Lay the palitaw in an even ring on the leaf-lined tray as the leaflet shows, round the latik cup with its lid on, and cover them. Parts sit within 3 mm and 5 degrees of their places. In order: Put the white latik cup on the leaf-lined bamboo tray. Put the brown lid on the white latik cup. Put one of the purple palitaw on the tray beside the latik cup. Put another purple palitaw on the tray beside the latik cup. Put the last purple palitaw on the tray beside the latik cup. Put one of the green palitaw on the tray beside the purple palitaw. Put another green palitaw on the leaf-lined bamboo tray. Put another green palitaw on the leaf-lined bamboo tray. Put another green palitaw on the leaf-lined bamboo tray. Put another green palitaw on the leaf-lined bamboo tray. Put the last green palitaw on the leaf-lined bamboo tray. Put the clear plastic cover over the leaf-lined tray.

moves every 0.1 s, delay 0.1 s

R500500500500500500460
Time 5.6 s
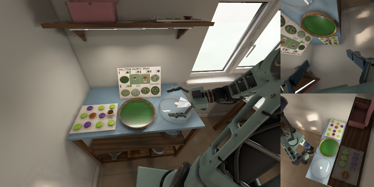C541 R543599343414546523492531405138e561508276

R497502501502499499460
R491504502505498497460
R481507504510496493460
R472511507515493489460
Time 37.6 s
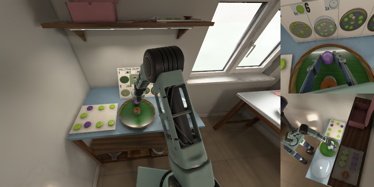C541 R495659402489591541596499528047e518531316

R500509500
R500506500
hold
hold
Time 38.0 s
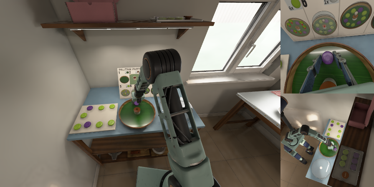C541 R495662402489591541596499528047e518532317

hold
hold
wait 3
R500501500499500501513
hold
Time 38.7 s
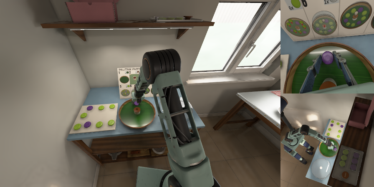C541 R495662402488591541596500528047e519532317

R500502499500500500500
hold
R501501500
hold
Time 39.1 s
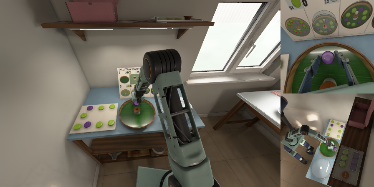C541 R495662402488590541596500528060e518532317

hold
hold
R500494500
R499486500
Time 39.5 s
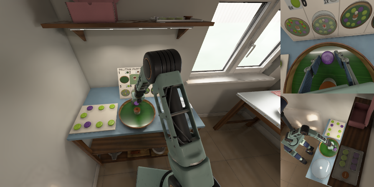C541 R495662402489591541596500528060e519532317

R492475499500498501500
R482469498500496500503
R468475496500494500500
R453485494500493500500
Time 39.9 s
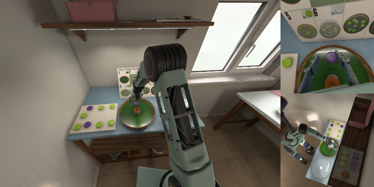C541 R487650401486591540594500533063e518527311

R448494493501492500500
R445498493501491500500
R445500492500491501500
R446501492500492501500
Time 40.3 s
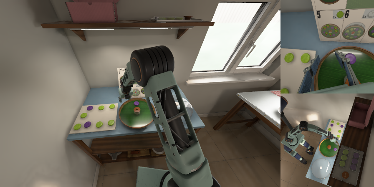C541 R464649398481590538589500545063e508530310

R447500493501492501500
R446500493501492501500
R446500492501492501500
R446500492501492501500
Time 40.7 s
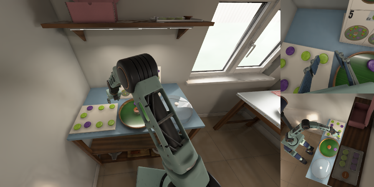C541 R440649394476590537583500555063e498535309

R447500493500492500500
R447500493500491501500
R447500492501491501500
R446500492501492501500
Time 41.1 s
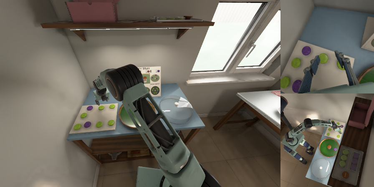C541 R417649391471590533575500566063e489544310

R447500493501492501500
R451502494501492501500
R460505495501494501500
R470508496501495501500
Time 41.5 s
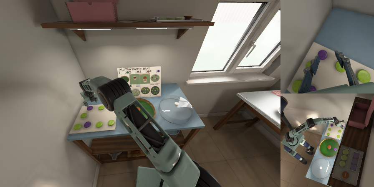C541 R396650389468589531568500573063e480558311

R482510498
R493509500
R498506500
hold
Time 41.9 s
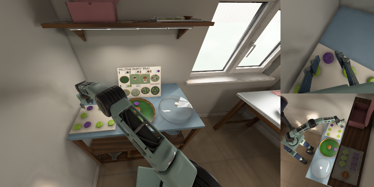C541 R391654388466589530566500575063e477563311

hold
hold
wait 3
R501504499
R501509499
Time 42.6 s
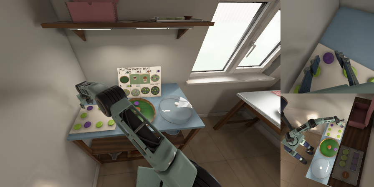C541 R391654388466589530566500575063e477563311

R500514500
R500516500
R500513500
R500507500
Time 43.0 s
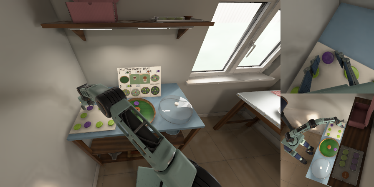C541 R391660388466589530566500575063e476566312

R500503500
hold
R500501500500500500484
hold
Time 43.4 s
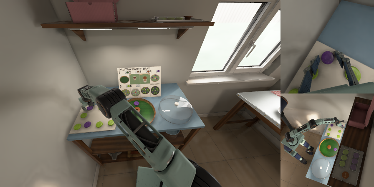C541 R391661388466589530566500575063e476566312

hold
hold
hold
R500500500
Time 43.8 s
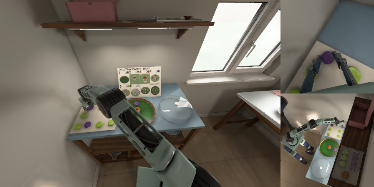C541 R391661388466589530566500575049e476566312

hold
hold
hold
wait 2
R500493500
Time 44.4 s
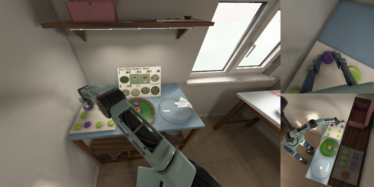C541 R391661388466589530566500575048e476566312

R501486499
R508477497500501500497
R518473495500502500496
R533477492500504500509
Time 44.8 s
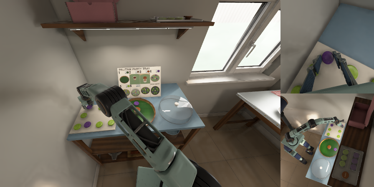C541 R394654387466589531567500574047e480557310

R545487488499506500500e519454485
R551494486499506499500
R551498485500506499500
R551501486499506499500
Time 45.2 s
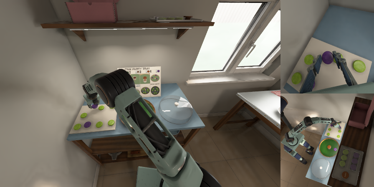C541 R413649381468589534573500569047e489538303

R551501486499506499500
R552501486499506499500
R551500486500505499500
R551500486500505499500
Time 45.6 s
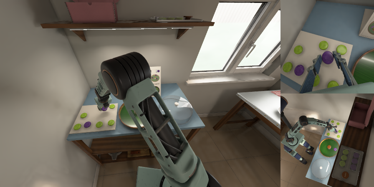C541 R436649375471589536578500562047e499526299

R551501486499506499500
R551501486499506499500
R551501486499506499500
R550502486499506499500
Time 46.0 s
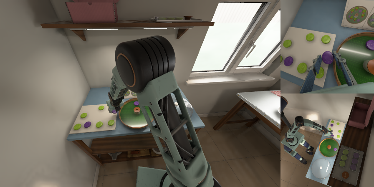C541 R458649368475589538583500555047e509518294

R546505488500505499500
R536510491500504499500
R525514493499503500500
R513515496499502500500
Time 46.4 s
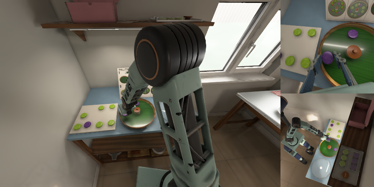C541 R476652364477589540587500549047e516516295

R505513499
hold
hold
R500500500
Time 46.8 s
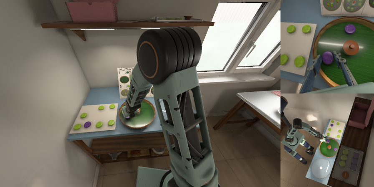C541 R478656363478589540588500548047e516517297

hold
hold
hold
hold
R499504501
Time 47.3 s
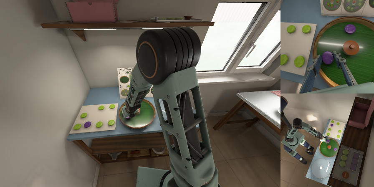C541 R478656363478589540588500548047e515518297

R498508502
R498511503
R499511502
R500509500
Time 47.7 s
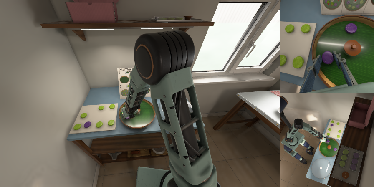C541 R478660364478589540588500548047e513520300

R500506500
hold
hold
hold
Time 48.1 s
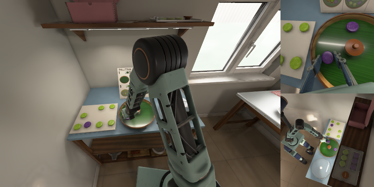C541 R478662364478589540588500548047e513521301

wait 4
R500501498
R500501497
hold
hold
hold
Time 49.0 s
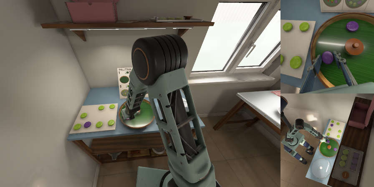C541 R478662363478589540588500548047e512521301

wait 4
R500501500500500500513
hold
hold
R501501500
hold
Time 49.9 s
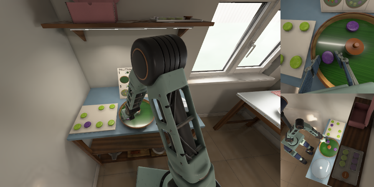C541 R478662363478589540588500548060e512521301

hold
hold
hold
R500494500
R499487500
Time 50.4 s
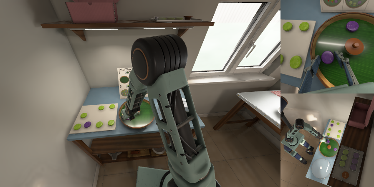C541 R478661363478589540588500548061e513520300

R494477499500499500500
R486471497500497500503
R471476493499494499500
R458484491499491499500
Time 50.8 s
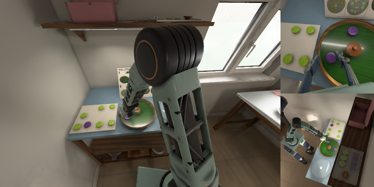C541 R471651362477589538585500552064e513516292

R451493489499491499500
R450498489499491500500
R449500488499491500500
R448500488500490500500
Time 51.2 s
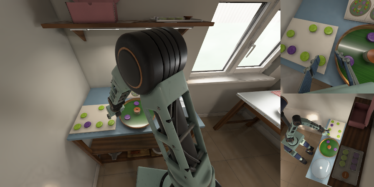C541 R449649357473590533577500564063e505518290

R450500488500491500500
R449500488499491500500
R450500489499491500500
R451500489499491500500
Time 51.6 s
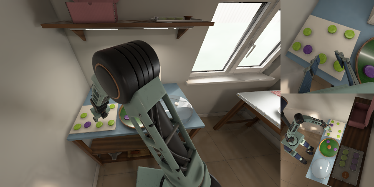C541 R427649352469591528567500574063e495524290

R453500489500491500500
R455502489500491500500
R463506491499493500500
R473509494499495500500
